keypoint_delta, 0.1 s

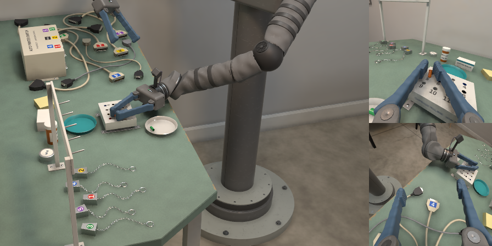R -181 980 1941, 51 62 -59, -46 -38 -80, 124. L -182 1068 1601, -72 1 -69, -69 1 72, 12. Camera 1128, 2 57 82, 100 -3 0

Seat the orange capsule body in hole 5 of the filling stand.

R500500500 L500500500503500497497500503
